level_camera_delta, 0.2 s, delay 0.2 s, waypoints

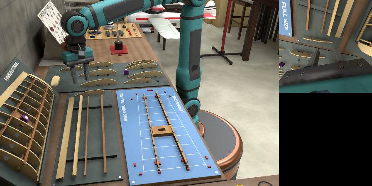R -239 469 959, 0 100 -1, -81 0 -58, 41. Camera 538, 0 49 87, 100 0 0

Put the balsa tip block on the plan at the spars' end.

R415501572501533500500
